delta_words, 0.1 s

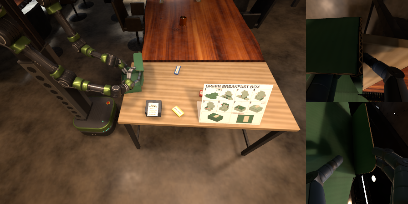R -186 809 851, 49 -32 81, -48 -88 -7, 57, tips 0 -36 146, 12 37 147, -12 39 147. L -300 986 1034, 45 89 -1, 3 0 100, 4, tips 0 16 144, 12 -6 146, -12 -3 146. Base. Camera 1817, -6 82 56, 100 7 0

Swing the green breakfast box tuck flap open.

R right 1 up 5 near 1 tipleft 1 close 7t500500500i500489499m500497499 L down 1 close 4t500479491i500517492m500518490 B500500500
